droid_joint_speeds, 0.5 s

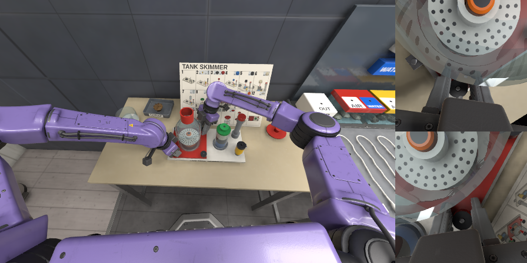R joints 83 25 88 75 -50 -93 -45, 542 -47 819, -16 26 -95, 85 52 0, 30. L joints 116 38 51 124 -82 -53 49, 431 80 821, 20 -23 -95, -76 -65 -1, 30. Torso joints 677. Base. Head -3 54. Camera 124 -4 1383, 59 -3 -81, -5 -100 0

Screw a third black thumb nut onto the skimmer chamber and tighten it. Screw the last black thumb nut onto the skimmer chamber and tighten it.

[-0.03, -0.05, 0.06, -0.25, 0.08, -0.16, -0.26, 0.68, 0.10, 0.10, -0.10, 0.21, -0.16, -0.02, 0.34, 0.68, -0.001, 0.000, 0.000, 0.002, 0.00, 0.00]
